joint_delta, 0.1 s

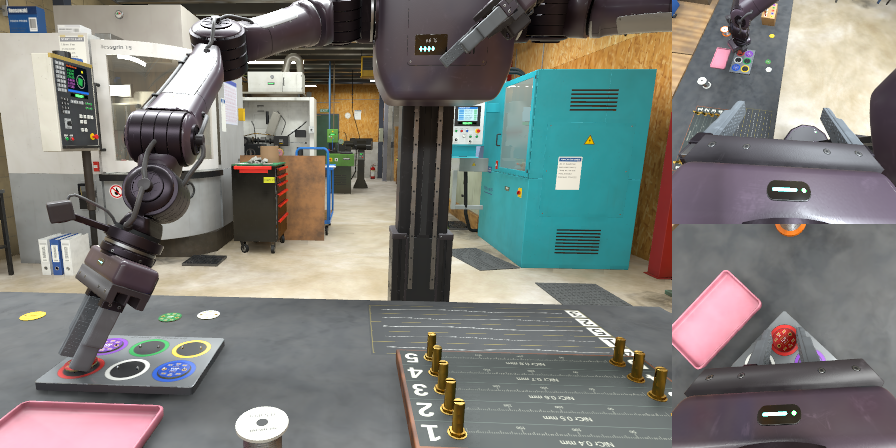R joints 62 46 -97 50 -34 -20 -46, 614 -508 32, 38 -35 -86, -67 -74 0, 35. L joints 75 53 -53 144 -64 10 -81, 305 -17 428, 5 -73 -68, -100 -6 -1, 110. Torso joints 927. Camera 1062 -185 277, -98 -4 -19, -4 100 1

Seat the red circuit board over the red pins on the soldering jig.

R496494500490504503498495
